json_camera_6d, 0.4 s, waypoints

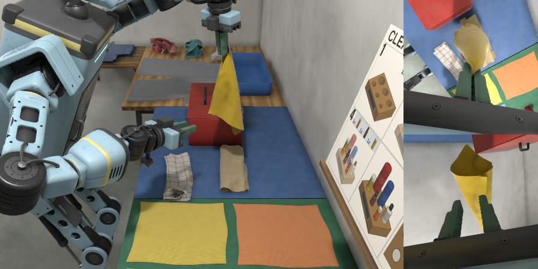R -41 -22 1170, 65 -21 73, -75 -32 58, 27. L 63 -251 1201, 9 82 57, 74 33 -59, 2. Base. Camera 769, 0 -87 -48
{"right": {"position": [-0.041, -0.022, 1.170], "rotation": [-0.116, 0.923, 0.368, -0.749, -0.324, 0.577], "gripper": 0.027}, "left": {"position": [0.063, -0.251, 1.201], "rotation": [0.672, -0.469, 0.573, 0.735, 0.332, -0.591], "gripper": 0.002}, "base": [0.000, 0.000, 0.000]}

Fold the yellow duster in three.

{"right": {"position": [-0.024, -0.037, 1.198], "rotation": [-0.133, 0.924, 0.359, -0.714, -0.340, 0.612], "gripper": 0.027}, "left": {"position": [0.066, -0.249, 1.197], "rotation": [0.560, -0.512, 0.651, 0.825, 0.277, -0.492], "gripper": 0.000}, "base": [0.000, 0.000, 0.000]}
